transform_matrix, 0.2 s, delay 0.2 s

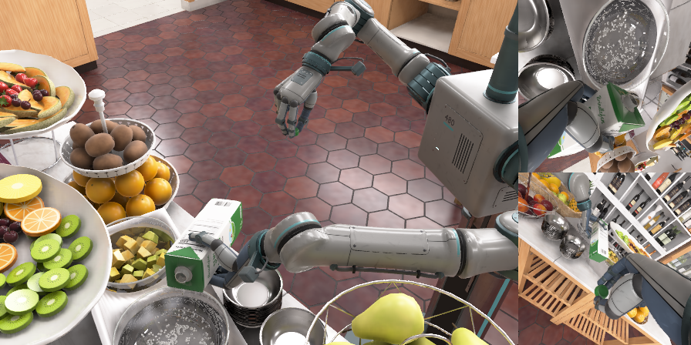R 499 -93 259, 13 5 -99, 87 48 14, 19, tips 15 29 122, 23 62 122, 6 64 122, -8 29 64, -17 31 56. L 775 158 201, 73 -69 -2, -2 -4 100, 60, tips 5 -13 121, 22 -88 123, 5 -90 123, -12 -93 119, -28 -96 101. Camera 824 726 833, -22 -75 -62, -96 29 0
right matrix: -0.484 0.865 0.133 0.499 0.875 0.481 0.054 -0.093 -0.017 0.142 -0.990 0.259; gripper: 0.019; thumb: 0.015 0.029 0.122; index: 0.023 0.062 0.122; middle: 0.006 0.064 0.122; ring: -0.008 0.029 0.064; little: -0.017 0.031 0.056
left matrix: 0.685 -0.017 0.728 0.775 0.727 -0.042 -0.685 0.158 0.042 0.999 -0.016 0.201; gripper: 0.060; thumb: 0.005 -0.013 0.121; index: 0.022 -0.088 0.123; middle: 0.005 -0.090 0.123; ring: -0.012 -0.093 0.119; little: -0.028 -0.096 0.101

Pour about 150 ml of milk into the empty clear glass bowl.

right matrix: -0.484 0.865 0.134 0.497 0.875 0.481 0.054 -0.093 -0.018 0.143 -0.990 0.260; gripper: 0.004; thumb: 0.017 0.045 0.117; index: 0.022 0.052 0.120; middle: 0.006 0.058 0.120; ring: -0.008 0.029 0.063; little: -0.017 0.031 0.057
left matrix: 0.682 0.034 0.730 0.776 0.730 0.036 -0.683 0.162 -0.050 0.999 -0.001 0.203; gripper: 0.046; thumb: 0.017 -0.048 0.112; index: 0.021 -0.070 0.124; middle: 0.004 -0.072 0.121; ring: -0.012 -0.086 0.120; little: -0.028 -0.094 0.102
